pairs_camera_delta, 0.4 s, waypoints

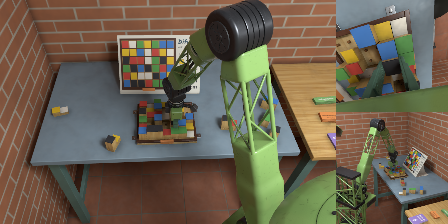R 34 55 1300, -1 66 75, 5 75 -66, 34. Base. Camera 1074, 1 -66 -75

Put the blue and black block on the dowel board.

position x=+0 y=+1 z=+1 rotation rx=+0.1 ry=-0.1 rz=+0.1 grip=-34 | base forward=+0 left=+0 turn_left=+0.0
